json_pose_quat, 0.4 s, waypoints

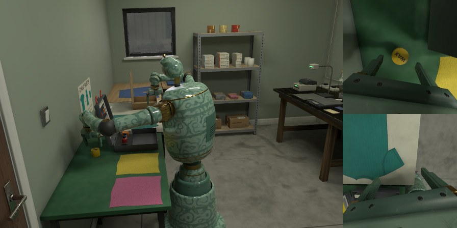R 450 -309 209, 9 -10 -99, -71 -71 1, 110. L 552 329 85, 7 -20 -98, -96 -29 -1, 87. Base. Camera -605 1485 803, 43 -85 -32, -90 -44 -3
{"right": {"position": [0.450, -0.309, 0.209], "rotation": [0.028, 0.922, -0.380, 0.062], "gripper": 0.110}, "left": {"position": [0.552, 0.329, 0.085], "rotation": [0.060, 0.799, -0.592, 0.085], "gripper": 0.087}, "base": [0.000, 0.000, 0.000]}

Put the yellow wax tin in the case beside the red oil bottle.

{"left": {"position": [0.556, 0.318, 0.040], "rotation": [0.060, 0.796, -0.596, 0.085]}}
